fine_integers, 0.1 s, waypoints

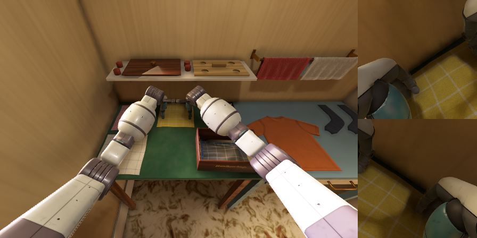R 897 -75 27, 0 0 -100, 100 0 0, 81, tips 21 7 153, 30 108 155, 6 109 154. L 901 106 28, 0 1 -100, -100 1 0, 80, tips 21 -8 153, 30 -108 155, 6 -108 154. Base. Head 0 46. Camera 187 0 683, 70 0 -72, 0 -100 0
89702,-7543,2739,22179,22175,-21,8101,2116,700,15344,2990,10811,15466,585,10870,15437,90063,10601,2787,-22091,22202,43,8032,2099,-767,15277,3007,-10839,15474,587,-10840,15433,0,0,0,-16,7980

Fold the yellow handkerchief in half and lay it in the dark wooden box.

89752,-7515,2779,22133,22133,90,8104,2126,712,15347,3037,10898,15461,591,10878,15432,90080,10601,2817,-22047,22153,-61,8058,2106,-779,15280,3012,-10815,15475,536,-10849,15452,85,25,3,-53,7985
